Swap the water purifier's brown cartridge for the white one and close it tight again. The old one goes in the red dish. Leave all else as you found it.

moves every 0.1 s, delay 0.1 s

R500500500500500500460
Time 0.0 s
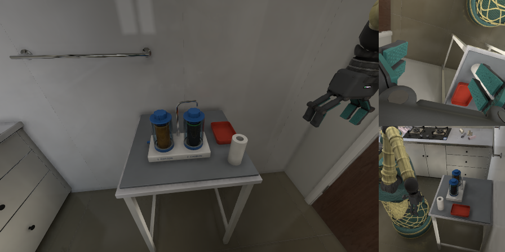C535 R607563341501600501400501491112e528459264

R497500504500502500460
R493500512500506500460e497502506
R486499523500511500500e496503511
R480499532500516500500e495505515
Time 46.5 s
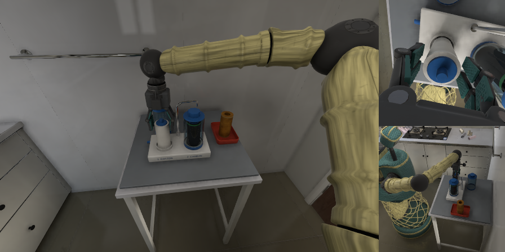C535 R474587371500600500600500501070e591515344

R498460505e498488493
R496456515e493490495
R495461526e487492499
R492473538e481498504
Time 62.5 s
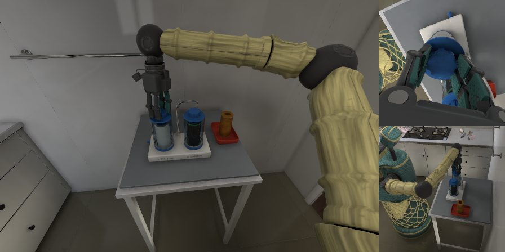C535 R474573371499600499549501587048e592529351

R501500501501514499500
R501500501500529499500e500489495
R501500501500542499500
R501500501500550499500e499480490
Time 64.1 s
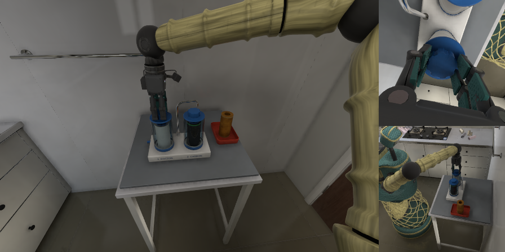C535 R473573371499600501486501401048e585494329

R501501500499554499500
R501500500499554499500e482475479
R501500500499554499500
R501500500499554499500e478475475
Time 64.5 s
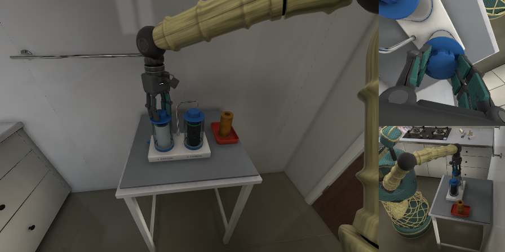C535 R473574371500600500419500442048e578484320

R501500499499553499500
R501501499499553499500e473476472
R500501499499554499500
R500501499499554498500e467479471
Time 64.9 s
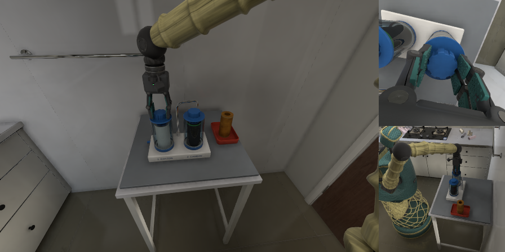C535 R474574371499600500402499517048e567473308

R500501499500553498500
R500501500499553498500e461482469
R500501500499553498500e458485470
R500501500499553497500
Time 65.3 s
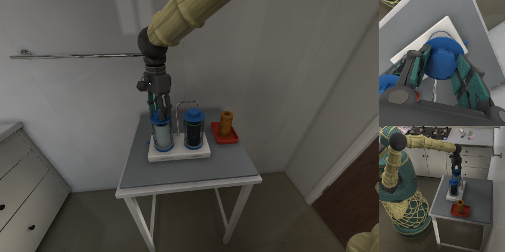C535 R474574371498600501444498583048e553466295

R500501500498553498500e455491471
R500501500498552498500e457494474
R500501500498547499500
R500501500499541499500e464500480
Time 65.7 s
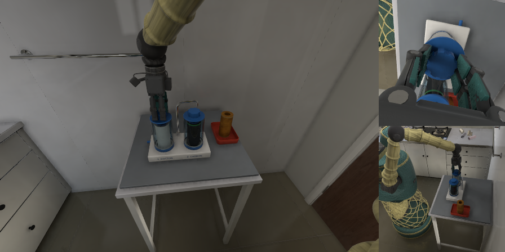C535 R474574371499600501517499599048e535462282

R500501500499534499500
R500501500499527499500
R500501500499521499500
R500501500500517500500
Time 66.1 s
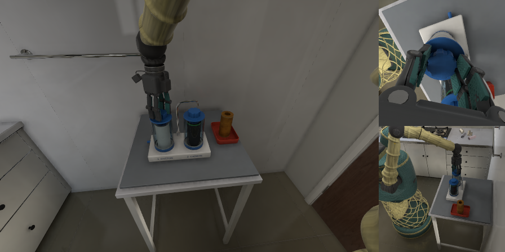C535 R474574371500600500554500584048e524463276

R500501500500510500500
hold
hold
R500501500500502500532
